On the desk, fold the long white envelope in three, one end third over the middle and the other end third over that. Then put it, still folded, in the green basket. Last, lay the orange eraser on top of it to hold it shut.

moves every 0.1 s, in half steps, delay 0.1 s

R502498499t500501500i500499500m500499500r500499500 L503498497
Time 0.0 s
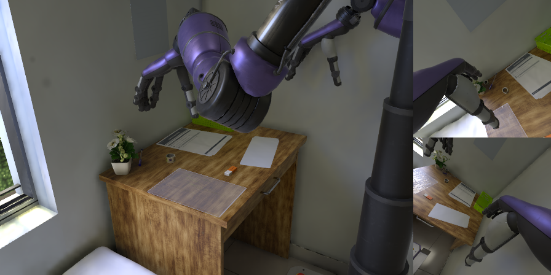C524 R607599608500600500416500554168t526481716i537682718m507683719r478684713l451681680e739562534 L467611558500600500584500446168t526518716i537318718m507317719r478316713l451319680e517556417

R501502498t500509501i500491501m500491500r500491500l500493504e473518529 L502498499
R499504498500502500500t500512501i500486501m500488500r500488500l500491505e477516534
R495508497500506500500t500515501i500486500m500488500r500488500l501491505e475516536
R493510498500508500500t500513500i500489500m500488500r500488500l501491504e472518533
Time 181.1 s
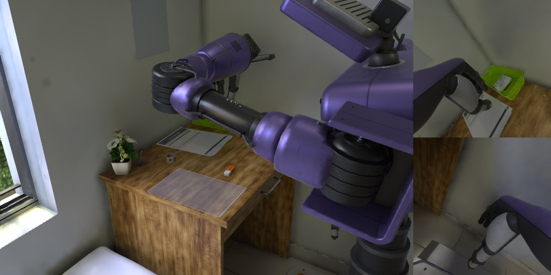C524 R638747567500600500552500586118t516479714i537623719m507623719r478624713l452628691e739685507 L516628635491597520551522417037t525461718i537399720m507398720r478398713l452394691e481569483

hold
hold
Li500498500
Lt500508502i499483504m500507494r500503498
Lt501527503i497456506m502526467r502522481l505512494
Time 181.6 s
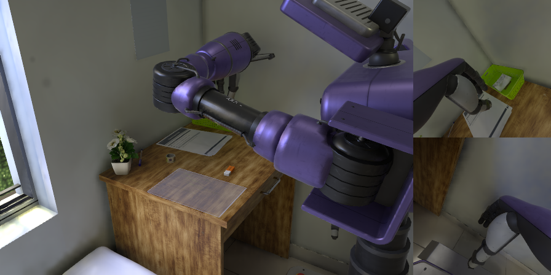C524 R638747567500600500552500586118t516479714i537623719m507623719r478624713l452628691e739685507 L516628635491598519552521417037t525462718i537398720m507398719r478398713l452394691e481568484

Lt502539501i494436501m503529435r504535447l512534470
Lt502541497i491439493m504515428r504527422l513538440
Lt501530496m501500449r502510433l503524430
Lt500519496m500497477r500499463l501504452
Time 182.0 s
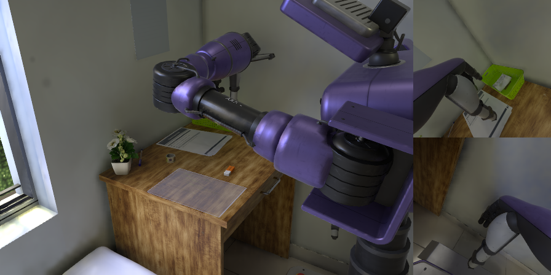C524 R638747567500600500552500586118t516479714i537623719m507623719r478624713l452628691e739685507 L516628635491598519552521417102t526505719i529327720m511427645r483434643l462434643e481568484

Lm500499492r499495486l500498479
Lm500499497r500498493l501500496
Lr500498495l501500497
L501496498t500490502i499505501l501498494
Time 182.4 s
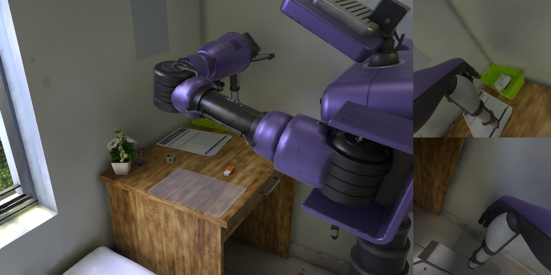C524 R638747567500600500552500586118t516479714i537623719m507623719r478624713l452628691e739685507 L516628635491598519552521417119t526519716i527322719m511424630r482429618l463434610e481568484

L502498493500498500500t500483502i499513501l500498495
L503498489t500484501i500511500
L503500482500498500500t500490500
L502500477498496499500t500491500i500507499
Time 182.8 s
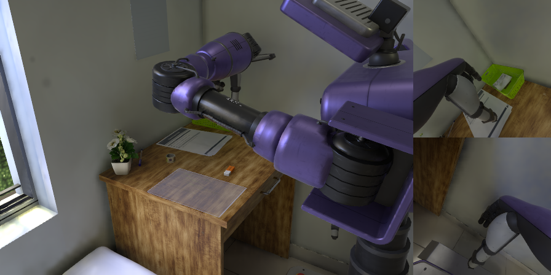C524 R638747567500600500552500586118t516479714i537623719m507623719r478624713l452628691e739685507 L516628633491598519553521418095t526501718i526336720m511424630r482429616l462432605e481568484

L501500468498494499500t500489500i500511500
L501500462498492499500t500489500i500512500
L502502456498492499500t500490500i500511500
L501504454496492499500t500491500i500511500e487502483
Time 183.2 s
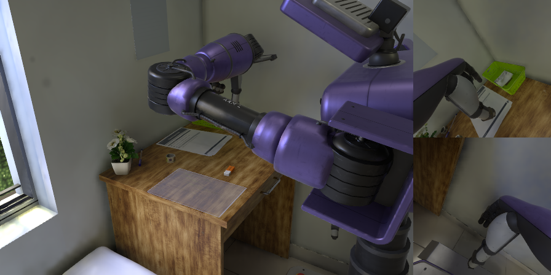C524 R638747567500600500552500586118t516479714i537623719m507623719r478624713l452628691e739686507 L516628626491598519557521420077t526489718i526347720m511424630r483429616l462432605e478568481

L503504453493492498500t500491500i500512500
L505502453493492498500t500491500i500511500
L502502451493492498500t500491500i500512500
L501502452493492498500t500491500i500512494
